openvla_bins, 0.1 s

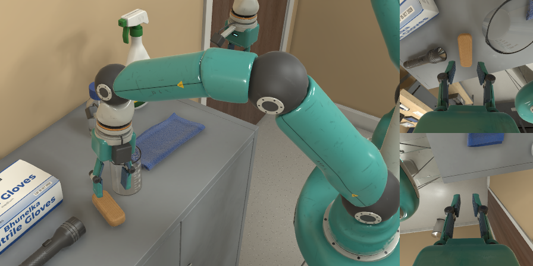R 92 -161 1268, -7 77 64, -78 -44 44, 26. L -176 104 997, -13 81 57, 84 -22 49, 47. Camera 803, 4 -78 -62

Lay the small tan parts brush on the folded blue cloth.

128 128 128 128 128 128 70 125 133 132 129 124 125 125
